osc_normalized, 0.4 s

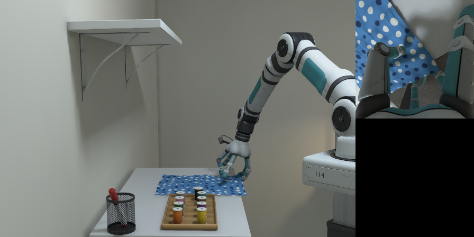R -125 -619 969, 18 -19 -97, -66 71 -26, 72, tips 0 -43 146, 110 -36 132, 26 36 146, -27 36 146, -113 -37 129. Camera 1167 538 1410, -65 -75 -12, -75 66 -2

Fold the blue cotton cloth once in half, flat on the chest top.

[-0.011, 0.020, -0.004, 0.013, 0.017, 0.000, 0.24, 0.000, 0.031, 0.000, 0.000, 0.000, 0.000, -0.014, -0.013, 0.000, 0.014, -0.017, 0.000, 0.000, 0.000, 0.000]
